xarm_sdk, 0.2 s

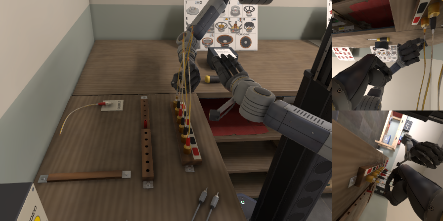R 309 -171 86, 73 57 -39, -61 79 1, 0, tips 18 38 106, 20 52 108, 7 44 67, -10 42 60, -21 40 54. L 196 -151 195, 34 -82 46, 48 57 66, 0, tips 15 -41 123, 22 -51 126, 4 -50 125, -12 -51 122, -27 -53 109. Base. Camera 466 542 493, -14 -82 -56, -99 15 3
right.set_servo_cartesian([308.8, -170.5, 85.8, 178.7, 66.9, -143.5])
right.set_gripper_position(0)
right.move_thumb(17.6, 38.1, 106.2)
right.move_index(19.6, 52.1, 108.2)
right.move_middle(6.5, 43.5, 67.1)
right.move_ring(-9.7, 41.6, 59.5)
right.move_little(-21.1, 40.1, 53.9)
left.set_servo_cartesian([196.4, -151.3, 195.1, 55.2, 36.0, 0.1])
left.set_gripper_position(0)
left.move_thumb(14.6, -41.3, 123.5)
left.move_index(21.5, -50.9, 125.7)
left.move_middle(4.5, -49.7, 124.6)
left.move_ring(-12.3, -51.1, 121.7)
left.move_little(-27.4, -52.9, 109.4)
base.move(0.0, 0.0, 0.0)

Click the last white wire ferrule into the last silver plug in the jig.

right.set_servo_cartesian([308.9, -170.1, 84.2, 178.5, 66.7, -143.7])
right.set_gripper_position(1)
right.move_thumb(17.6, 41.1, 104.5)
right.move_index(20.0, 49.0, 106.2)
right.move_middle(6.6, 43.5, 67.2)
right.move_ring(-9.8, 41.6, 59.5)
right.move_little(-20.7, 40.2, 54.0)
left.set_servo_cartesian([196.5, -151.3, 195.5, 55.1, 36.0, 0.0])
left.move_thumb(14.7, -43.6, 122.9)
left.move_index(20.7, -47.7, 124.7)
left.move_middle(4.5, -49.2, 124.4)
left.move_ring(-12.3, -51.3, 121.7)
left.move_little(-27.1, -53.0, 109.3)
base.move(0.1, 0.0, 0.0)
